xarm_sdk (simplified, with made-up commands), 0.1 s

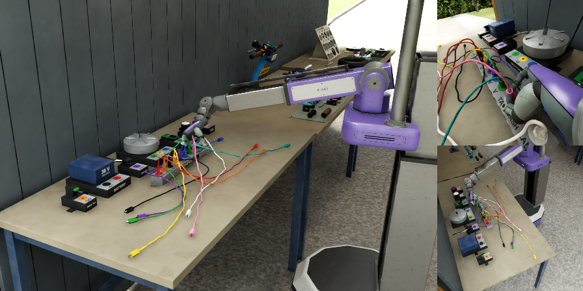R 756 182 42, -43 56 -71, 86 48 -14, 0, tips 20 36 105, 19 58 102, 9 31 65, -8 29 64, -17 31 56. Base. Camera 108 1967 805, 27 -89 -37, -96 -29 1
arm.set_servo_cartesian([756.1, 182.1, 42.0, -168.9, -43.3, 111.6])
arm.set_gripper_position(0)
arm.move_thumb(19.6, 35.9, 104.9)
arm.move_index(19.2, 58.0, 102.2)
arm.move_middle(8.9, 30.5, 65.3)
arm.move_ring(-7.7, 29.1, 63.6)
arm.move_little(-16.9, 31.0, 56.0)
base.move(0.0, 0.0, 0.0)

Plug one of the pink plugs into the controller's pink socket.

arm.set_servo_cartesian([752.3, 182.7, 31.3, -168.8, -44.0, 111.6])
arm.set_gripper_position(4)
arm.move_thumb(21.7, 63.8, 81.3)
arm.move_index(24.9, 35.0, 82.7)
arm.move_middle(6.8, 32.6, 70.6)
arm.move_ring(-8.7, 29.5, 63.4)
arm.move_little(-16.3, 31.0, 57.4)
base.move(0.0, 0.1, 0.0)
